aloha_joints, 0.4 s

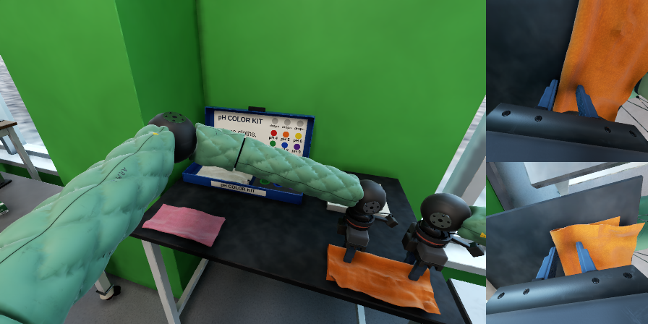R joints 68 78 -81 124 -101 82 -29, 583 -433 814, 0 1 -100, -97 24 0, 35. L joints 94 0 -108 94 93 -72 -11, 626 -273 814, 0 0 -100, -97 24 1, 36. Torso joints 601. Base. Camera 151 0 1386, 87 7 -50, 8 -100 -1
[1.643, 0.001, -1.877, 1.649, 1.619, -1.260, -0.185, 0.33, 1.191, 1.360, -1.413, 2.169, -1.761, 1.435, -0.513, 0.32, 0.601, 0.000, 0.000, 0.000]

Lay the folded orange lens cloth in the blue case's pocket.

[1.643, 0.004, -1.881, 1.664, 1.603, -1.252, -0.170, 0.24, 1.186, 1.365, -1.414, 2.180, -1.765, 1.430, -0.503, 0.24, 0.601, 0.000, 0.000, 0.000]
